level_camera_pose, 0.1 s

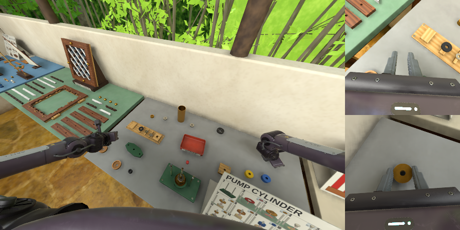R 611 681 259, 71 71 2, 3 -1 -100, 40. L -371 612 399, -10 71 70, 99 0 14, 22. Base. Camera 711, 0 74 67, 100 0 0
R653670315571571502503499400040 L407653350490571570599500514022 B500500500

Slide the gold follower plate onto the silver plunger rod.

R647666316571571502503500400032
